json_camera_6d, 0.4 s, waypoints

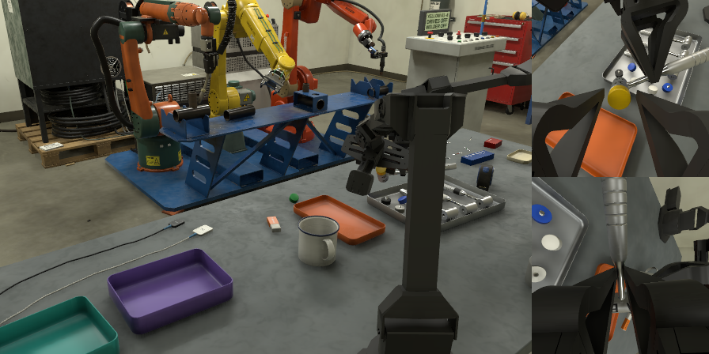R 323 -15 1177, -18 90 -40, -30 -44 -85, 7. L 270 -19 1157, 31 38 87, 85 29 -43, 37. Camera 582, 1 -92 -39
{"right": {"position": [0.323, -0.015, 1.177], "rotation": [0.937, 0.039, -0.347, -0.297, -0.437, -0.849], "gripper": 0.007}, "left": {"position": [0.270, -0.019, 1.157], "rotation": [0.420, -0.876, 0.235, 0.853, 0.293, -0.432], "gripper": 0.037}}

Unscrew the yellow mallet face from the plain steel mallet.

{"right": {"position": [0.323, -0.015, 1.177], "rotation": [0.937, 0.039, -0.347, -0.297, -0.437, -0.849], "gripper": 0.000}, "left": {"position": [0.272, -0.018, 1.156], "rotation": [0.927, -0.318, -0.198, 0.199, 0.865, -0.460], "gripper": 0.037}}
